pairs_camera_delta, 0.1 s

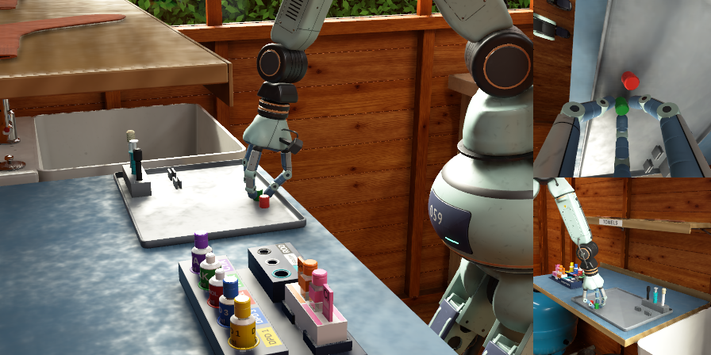R -17 24 1463, -19 95 25, -98 -16 -12, 24, tips 0 -20 147, 17 10 147, -18 10 147. Base. Camera 512, -1 -95 -32

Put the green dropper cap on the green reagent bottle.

grip=-9 thumb thumb_x=+0 thumb_y=+5 thumb_z=+0 index index_x=-5 index_y=-3 index_z=+0 middle middle_x=+4 middle_y=-2 middle_z=+0 | base forward=+0 left=+0 turn_left=+0.0
